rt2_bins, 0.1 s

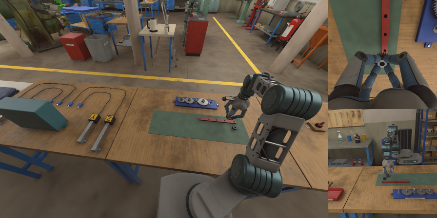R 551 -251 93, 0 0 -100, 67 -74 0, 19, tips 0 -19 156, 18 0 157, 0 19 157, -20 0 157. Base. Camera 19 169 697, 67 5 -74, 7 -100 0

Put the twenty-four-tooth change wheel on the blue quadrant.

0 144 135 128 128 128 128 249 128 128 128 128 128 128 128 128 128 128 128 128 128 128 128
